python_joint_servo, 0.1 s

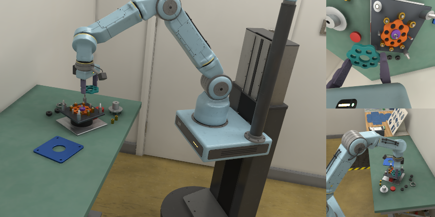R joints 8 35 10 87 -25 69 27, 619 -18 122, 0 0 -100, 68 73 0, 69. Torso joints 475. Base. Camera 825 1254 692, -35 -83 -44, -93 34 11
arm.servo_j([0.140, 0.608, 0.168, 1.512, -0.443, 1.207, 0.469])
arm.gripper.move(0.069)
torso.move(0.475)
base.move(0.000, 0.000, 0.000)

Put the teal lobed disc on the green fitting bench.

arm.servo_j([0.222, 0.572, 0.162, 1.612, -0.415, 1.134, 0.412])
arm.gripper.move(0.063)
